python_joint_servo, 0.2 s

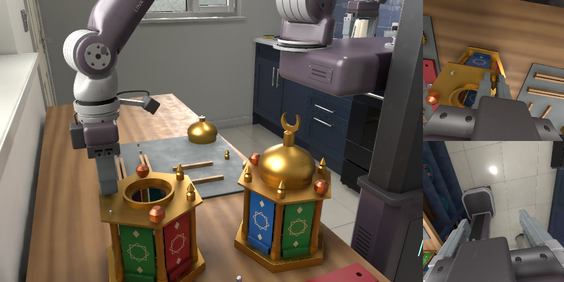R joints 13 3 19 125 0 33 -13, 329 -248 329, 0 0 -100, 0 -100 0, 94. L joints 103 44 39 55 0 42 -17, -51 657 163, 0 0 -100, 100 -6 0, 14. Torso joints 863. Base. Camera -602 691 464, 85 -36 -39, -39 -92 0
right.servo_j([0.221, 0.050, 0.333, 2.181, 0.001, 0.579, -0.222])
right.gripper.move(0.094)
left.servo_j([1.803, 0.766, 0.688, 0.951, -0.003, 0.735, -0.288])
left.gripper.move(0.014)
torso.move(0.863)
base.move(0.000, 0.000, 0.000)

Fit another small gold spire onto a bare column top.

left.servo_j([1.803, 0.767, 0.688, 0.951, -0.003, 0.736, -0.288])
left.gripper.move(0.035)
